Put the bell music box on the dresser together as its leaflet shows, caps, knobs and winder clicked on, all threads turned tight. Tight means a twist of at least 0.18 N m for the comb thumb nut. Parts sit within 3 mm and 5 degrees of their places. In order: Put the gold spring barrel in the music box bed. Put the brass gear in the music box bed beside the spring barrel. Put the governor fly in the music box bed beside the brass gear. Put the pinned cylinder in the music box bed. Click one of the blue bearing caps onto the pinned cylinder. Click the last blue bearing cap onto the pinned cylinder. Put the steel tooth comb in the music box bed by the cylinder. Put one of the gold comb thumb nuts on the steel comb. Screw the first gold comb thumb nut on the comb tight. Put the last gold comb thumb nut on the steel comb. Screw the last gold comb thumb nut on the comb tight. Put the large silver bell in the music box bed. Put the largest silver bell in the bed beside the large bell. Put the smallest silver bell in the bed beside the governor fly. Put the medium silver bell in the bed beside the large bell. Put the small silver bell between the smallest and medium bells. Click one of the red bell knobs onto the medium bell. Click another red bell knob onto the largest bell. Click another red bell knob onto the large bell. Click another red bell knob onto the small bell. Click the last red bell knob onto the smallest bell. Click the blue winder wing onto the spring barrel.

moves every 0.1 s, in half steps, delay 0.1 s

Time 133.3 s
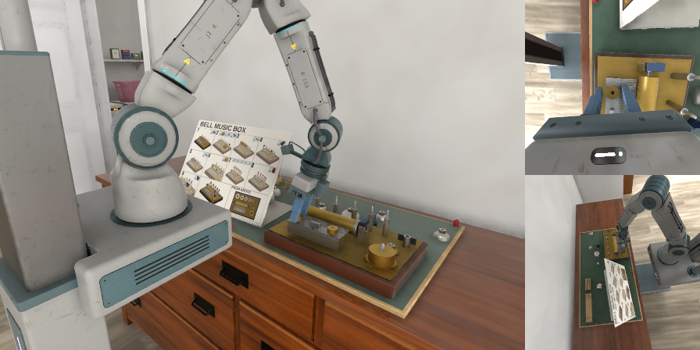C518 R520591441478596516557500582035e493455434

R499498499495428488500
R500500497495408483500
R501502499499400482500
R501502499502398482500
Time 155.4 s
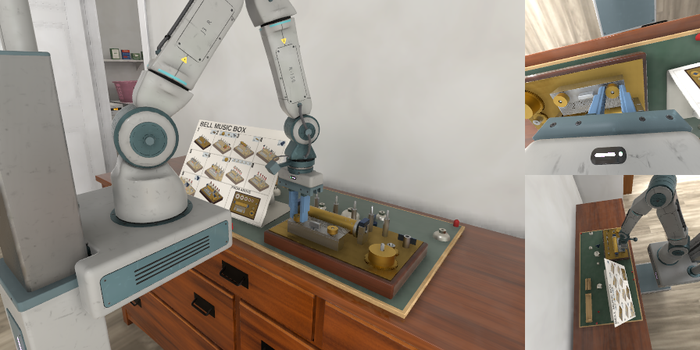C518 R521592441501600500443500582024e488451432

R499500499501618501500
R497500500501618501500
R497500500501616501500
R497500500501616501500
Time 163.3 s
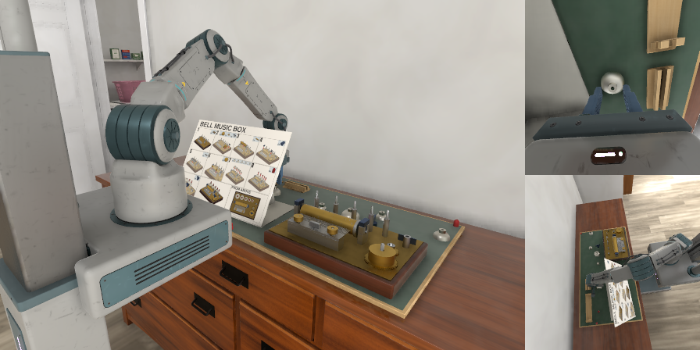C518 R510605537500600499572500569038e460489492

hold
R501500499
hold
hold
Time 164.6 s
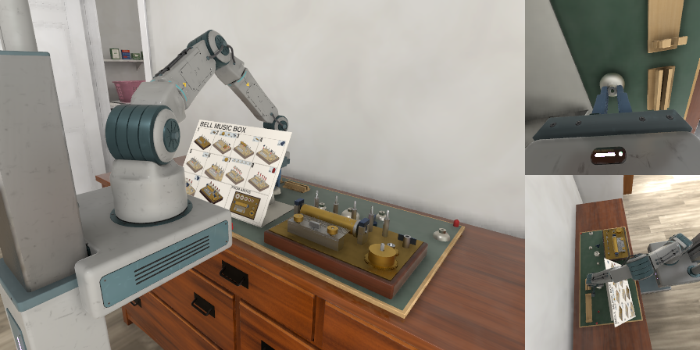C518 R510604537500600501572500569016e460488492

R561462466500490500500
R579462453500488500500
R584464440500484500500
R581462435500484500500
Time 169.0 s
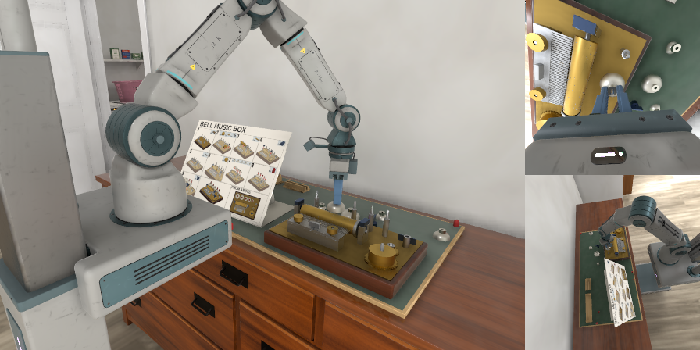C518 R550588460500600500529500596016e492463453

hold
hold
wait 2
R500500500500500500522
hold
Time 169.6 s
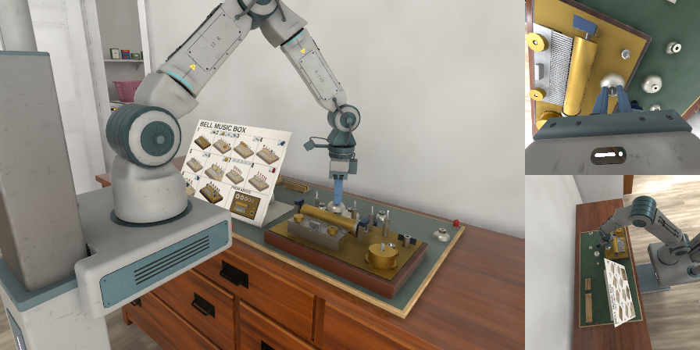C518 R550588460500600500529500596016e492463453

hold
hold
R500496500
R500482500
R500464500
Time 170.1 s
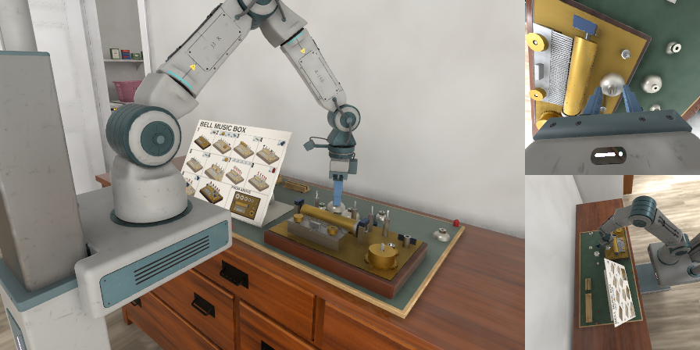C518 R550588460500600500529500596038e492463453

R504448507
R509444516
R518464529
R530490543
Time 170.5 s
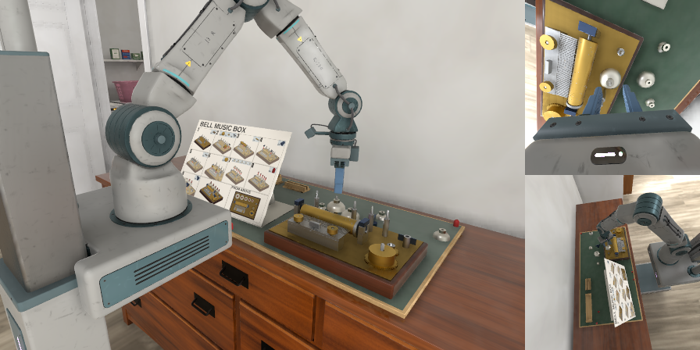C518 R551578462500600500529500596038e487459451

R541520557
R546544566
R546564569
R544574563
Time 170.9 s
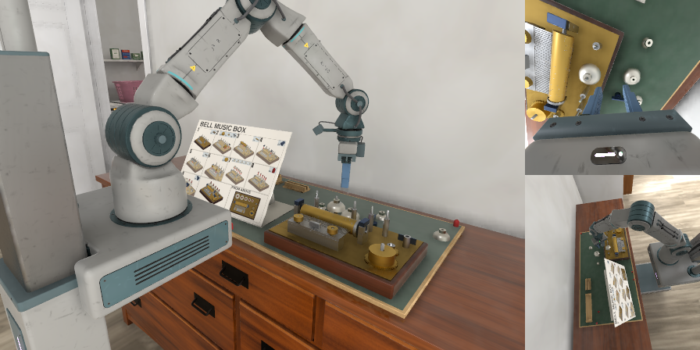C518 R559581473500600499529501596038e492467458

R533570548
R523560531
R511542515
R504526504
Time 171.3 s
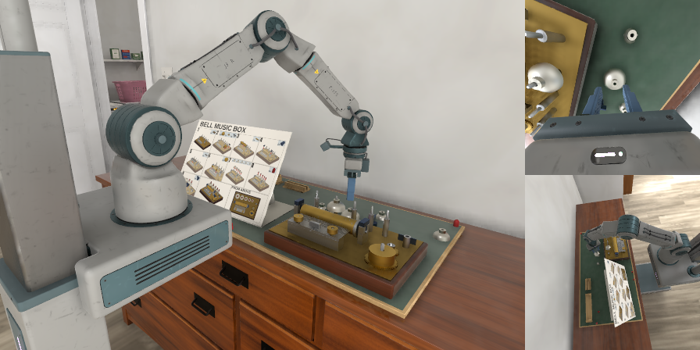C518 R566596484500600499529501596038e500482465

R500512500
hold
hold
hold
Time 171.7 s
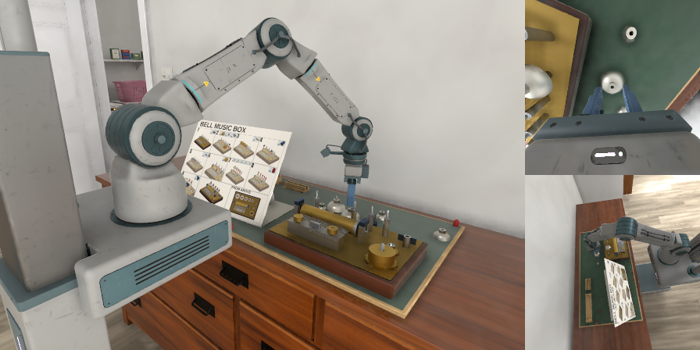C518 R567600484500600500529500596038e501484465

R503514497
R504528496
R503532497
R503526500
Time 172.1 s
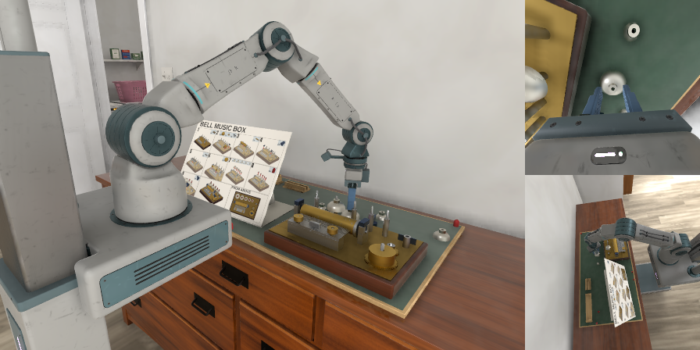C518 R567603484500600500529500596038e502486465

R500514500
R500504500
hold
hold
R500500500500500500462
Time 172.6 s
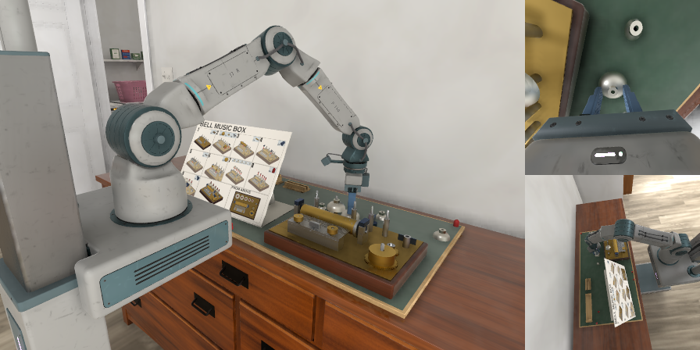C518 R567606484500600500529500596038e503489466

hold
hold
hold
R500492500
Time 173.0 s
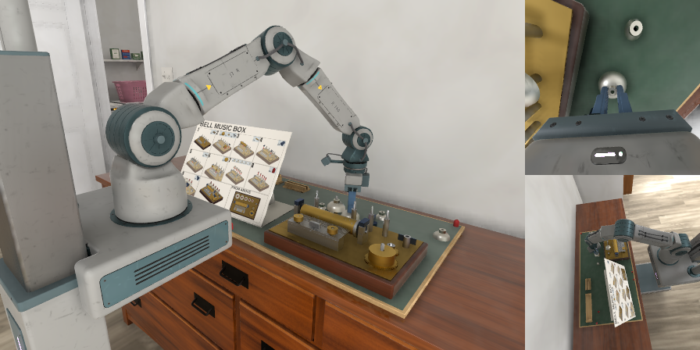C518 R567606484500600500529500596016e503489466

R500476500
R497460500
R492448497
R482436492
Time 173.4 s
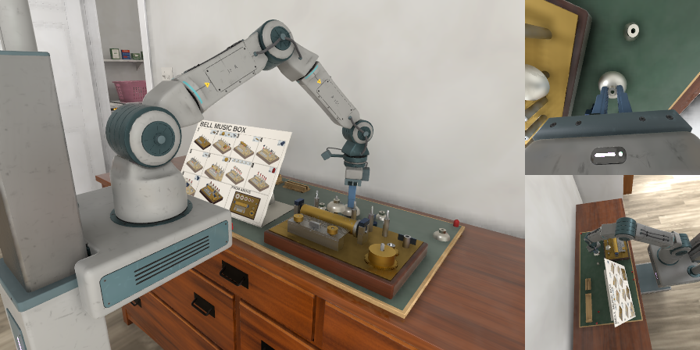C518 R567600484500600500529500596016e502486465

R467430484
R453426478
R445422475
R438426473
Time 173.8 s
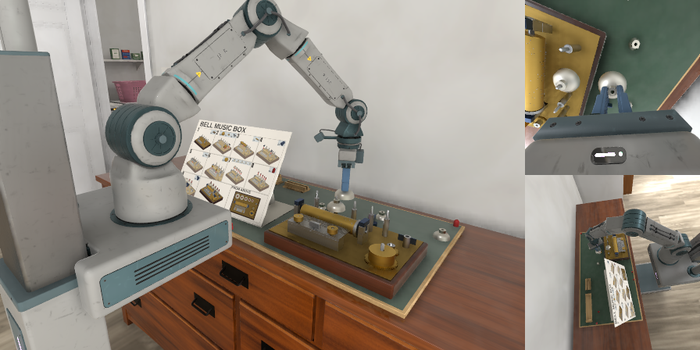C518 R559585480501600500529500596016e494472462

R432436470501500501500
R433450471
R445466475
R453488481
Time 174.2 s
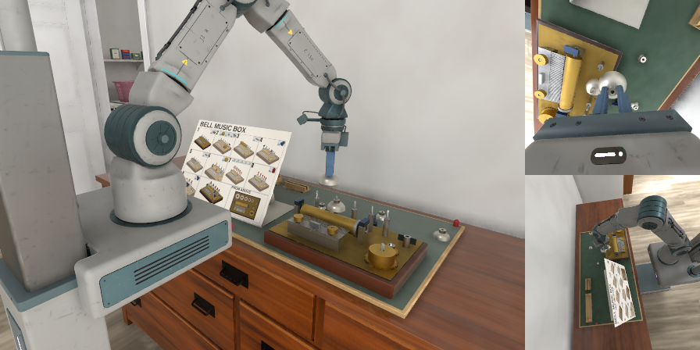C518 R545572474501600501529499596016e481457454

R460514482
R468536486
R486548494
R499544499
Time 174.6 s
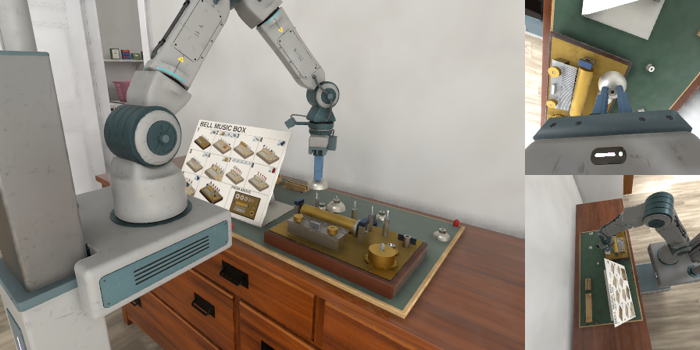C518 R537576471500600500529500596016e477454452

R500530500
R499514499
hold
hold
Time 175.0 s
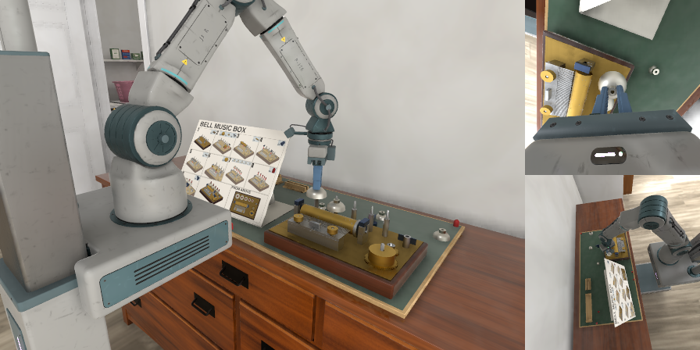C518 R537582471500600500529499596016e481457454

hold
R500500500
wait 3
R501502501
R501506501
R501508501
R500510500
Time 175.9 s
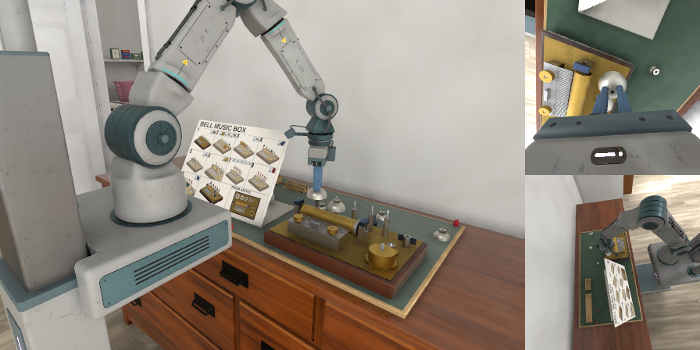C518 R538582471500600500529500596016e481457454

R500510500
R500510500
R500510500
R501512499
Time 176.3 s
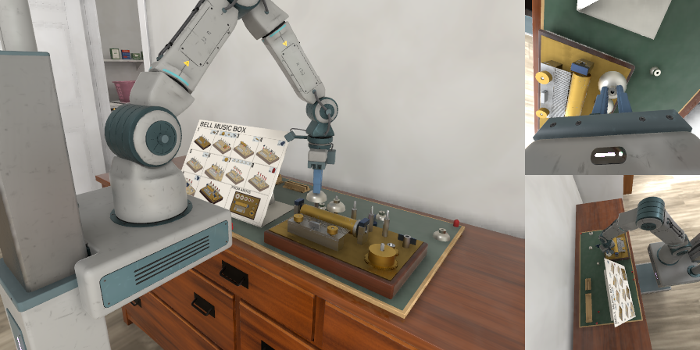C518 R538585471500600500529500596016e482458455

R501512499
R500512500
R500510500
R500510500
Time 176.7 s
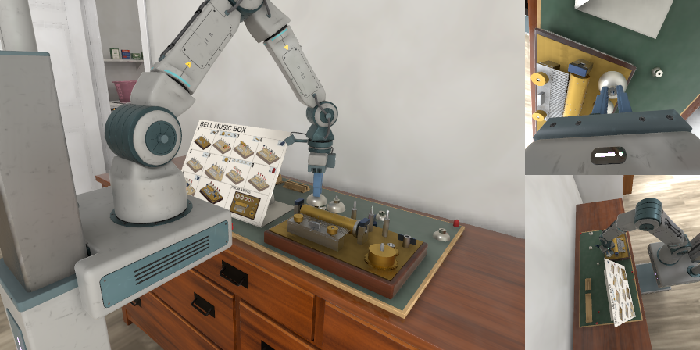C518 R538587471500600500529500596016e484460456

R500506500
R500500500
hold
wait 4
R500500500500500500522
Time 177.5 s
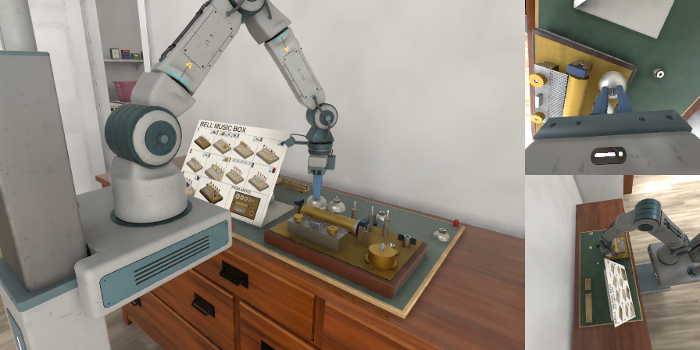C518 R538588471500600501529499596016e484460456

hold
hold
hold
hold
R500490500
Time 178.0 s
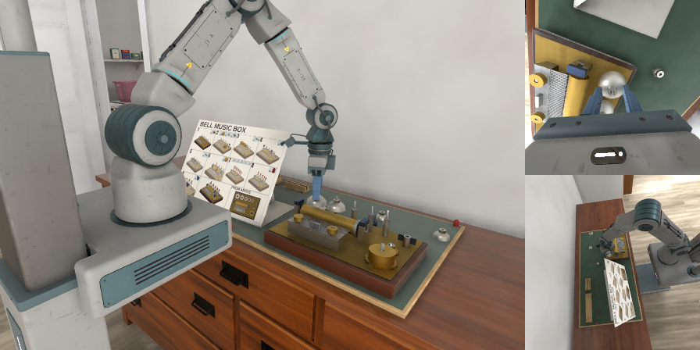C518 R538588471500600501529500596038e484460456

R500474500
R501456501
R506444503
R516452515
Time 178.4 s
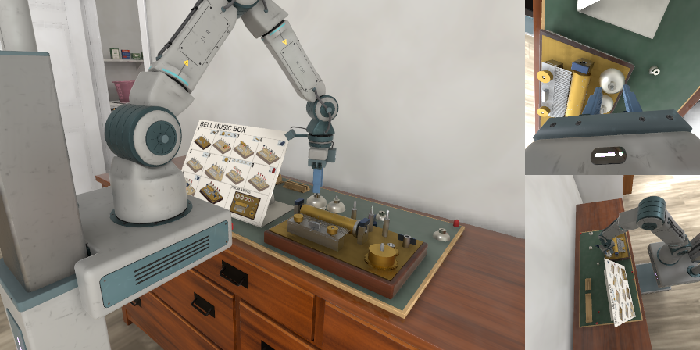C518 R538582471500600501529499596038e482458455

R528470528
R539500540
R544526549
R545546559
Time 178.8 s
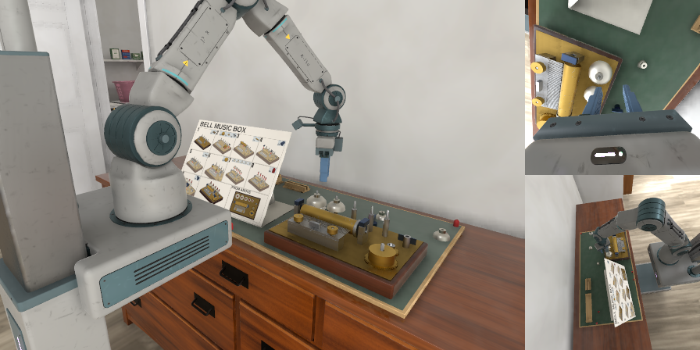C518 R545578478500600500529500596038e481458456

R541558569
R523566573
R502568574
R487562560
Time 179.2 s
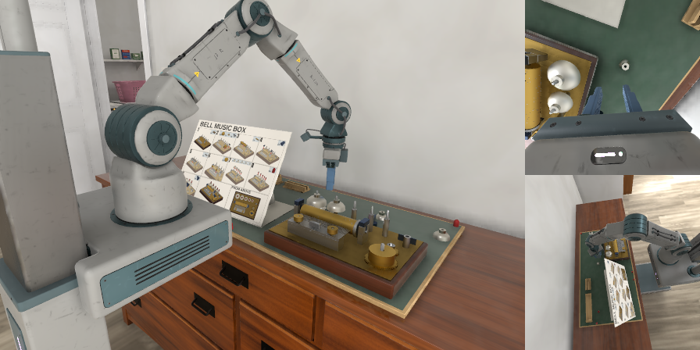C518 R551590493500600500529500596038e489472466

R479554543
R482540525
R491526508
R499514501
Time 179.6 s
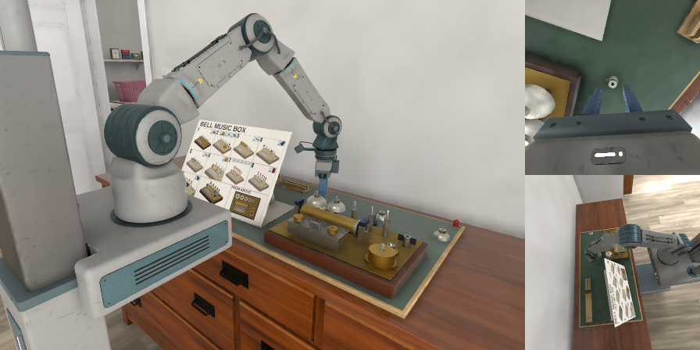C518 R548601501500600500529500596038e490481473

hold
hold
R499502499
R501514499
R500528500
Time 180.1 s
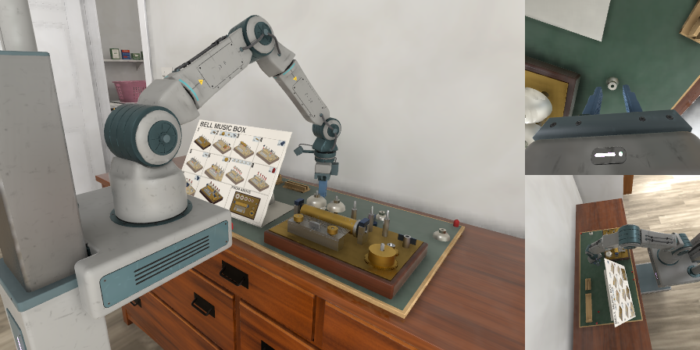C518 R548602501500600501529499596038e490482473

R500530500
R500524500
R500514500
R500506500
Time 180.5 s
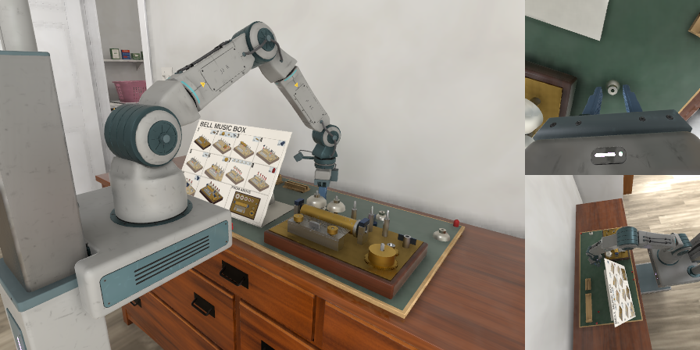C518 R548608501500600500529500596038e492485474

hold
hold
R500500500500500500462
hold
hold
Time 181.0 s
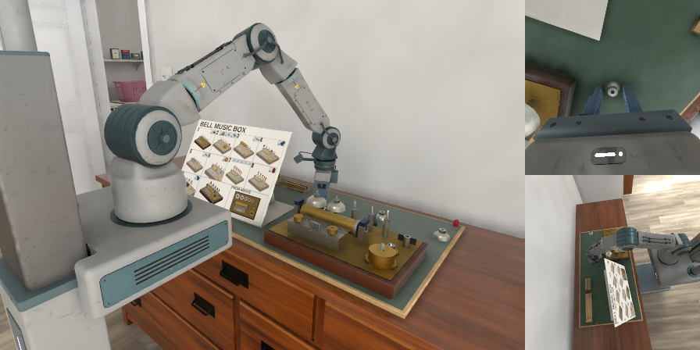C518 R548609501500600501529499596026e492486474

hold
R501490499
R500472497
R505460485
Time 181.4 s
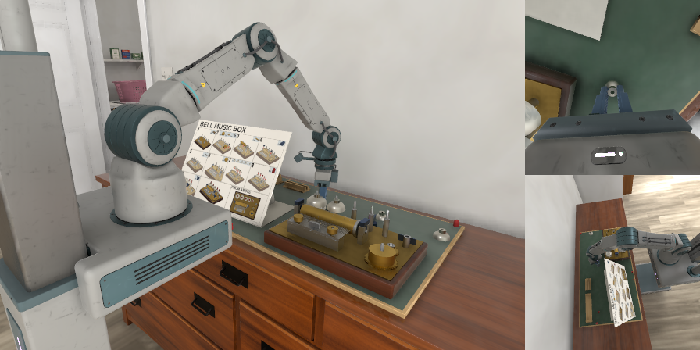C518 R548607501500600500529500596017e492486474

R516456461
R528454439
R535450420
R538448411
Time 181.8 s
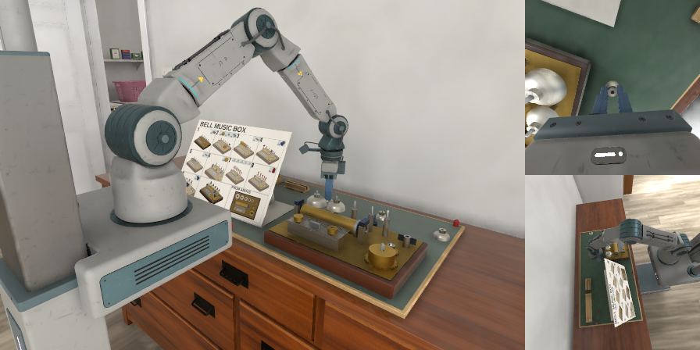C518 R552598491500600501529499596017e492478469

R538448408
R538450408
R541448409
R541450409
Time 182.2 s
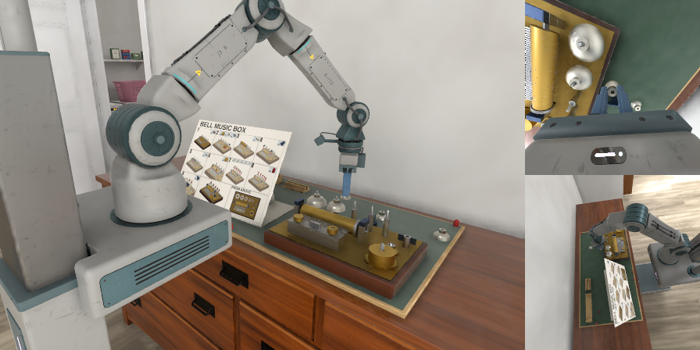C518 R561586471500600501529499596017e495470457

R540454407
R540460407
R541462409
R537472415
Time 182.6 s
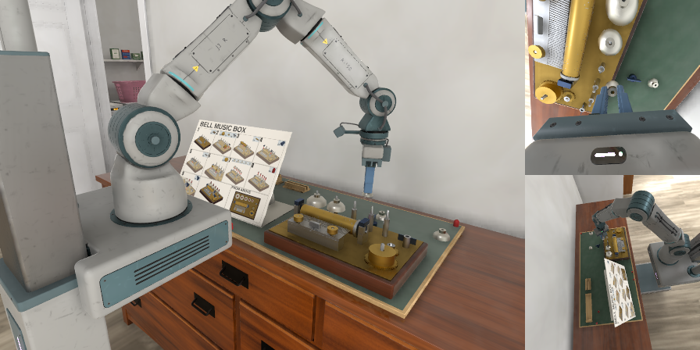C518 R569577451500600501529499596017e498465446

R530486429
R524508449
R516532467499500499500
R508540482
